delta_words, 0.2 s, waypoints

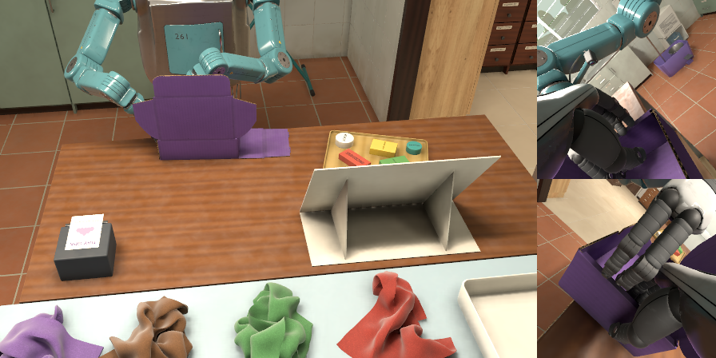R -319 987 1401, 4 100 1, 99 -4 11, 20, tips 15 29 124, 21 65 125, 4 65 125. L -298 941 1455, -19 98 -3, 97 19 14, 32, tips 15 -24 124, 22 -73 126, 4 -69 125. Base. Camera 1866, 0 63 77, 100 0 0

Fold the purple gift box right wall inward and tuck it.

R down 1 near 1 open 1t500500500i500500500 L right 11 up 9 near 2 tipaway 1 ccw 1 tipright 2 open 13t500507500i499510496m500472502
